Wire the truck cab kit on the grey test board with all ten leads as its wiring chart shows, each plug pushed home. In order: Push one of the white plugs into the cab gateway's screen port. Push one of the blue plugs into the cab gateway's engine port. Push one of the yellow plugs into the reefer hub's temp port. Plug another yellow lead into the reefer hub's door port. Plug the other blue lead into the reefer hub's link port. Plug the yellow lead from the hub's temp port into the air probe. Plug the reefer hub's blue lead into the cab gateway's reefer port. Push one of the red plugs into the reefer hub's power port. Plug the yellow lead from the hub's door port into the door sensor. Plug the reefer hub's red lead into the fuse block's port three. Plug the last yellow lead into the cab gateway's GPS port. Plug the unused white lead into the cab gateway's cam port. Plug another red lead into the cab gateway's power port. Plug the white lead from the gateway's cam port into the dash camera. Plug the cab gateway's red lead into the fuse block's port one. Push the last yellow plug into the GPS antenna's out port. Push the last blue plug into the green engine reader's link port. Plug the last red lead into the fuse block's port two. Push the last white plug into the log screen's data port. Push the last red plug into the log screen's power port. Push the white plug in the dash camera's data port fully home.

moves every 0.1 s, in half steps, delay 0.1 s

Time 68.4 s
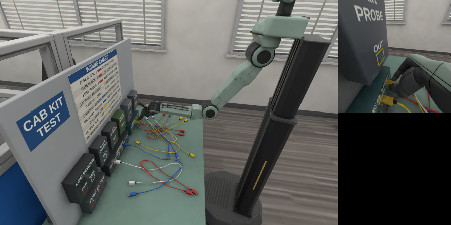C532 R454692536444582511519500598001t519542648i522570650m508554575r486552568e570646494

hold
hold
hold
Rt501518494i503480493
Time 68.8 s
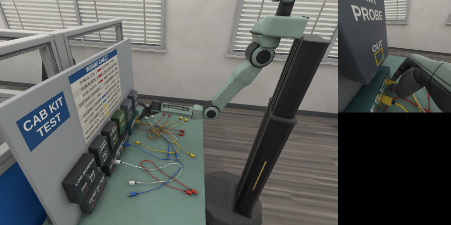C532 R454692536444582509516500599001t520542648i522570650m508554575r486552568e571647494

Rt500501500i500499500
Rt500499500i500501500
hold
Rt500500499i500501499
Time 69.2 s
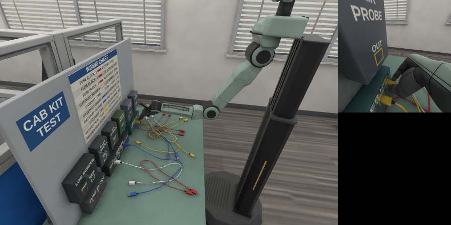C532 R454692536444582509516500599004t520539648i522571651m508554575r486552568e571647494

R500502500
Rt500496500i499505500m500500501r500500501
Rt500492500i499509500m500500502r500498505
Ri499508500m500499508r500497508
